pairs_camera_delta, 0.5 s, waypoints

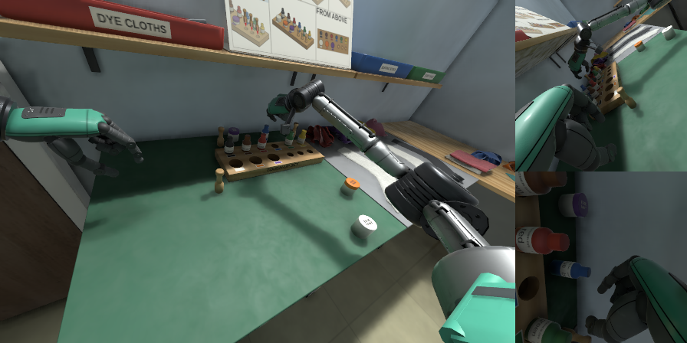R 87 -194 663, 26 21 94, -84 -44 32, 21, tips 15 21 124, 15 72 126, 7 43 74, -10 40 66, -21 39 60. L -257 -14 331, 20 59 78, -81 55 -20, 21, tips 15 -22 124, 15 -71 125, 6 -44 75, -10 -40 66, -22 -39 59. Base. Head -28 20. Camera 1107, 17 -76 -62

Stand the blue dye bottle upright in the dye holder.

R: position x=-48 y=-4 z=+24 rotation rx=+0.1 ry=+0.0 rz=+0.0 grip=+1 thumb thumb_x=-1 thumb_y=+0 thumb_z=+0 index index_x=+0 index_y=+0 index_z=+0 middle middle_x=+0 middle_y=+0 middle_z=+0 ring ring_x=+0 ring_y=+0 ring_z=+0 little little_x=+0 little_y=+0 little_z=+0 | L: position x=+0 y=+0 z=+0 rotation rx=+0.0 ry=+0.1 rz=-0.1 grip=+1 thumb thumb_x=+0 thumb_y=-1 thumb_z=+0 index index_x=+0 index_y=+0 index_z=+0 middle middle_x=+0 middle_y=+0 middle_z=+0 ring ring_x=+0 ring_y=+0 ring_z=+0 little little_x=+0 little_y=+0 little_z=+0 | head pan=+0.1 tilt=+0.0
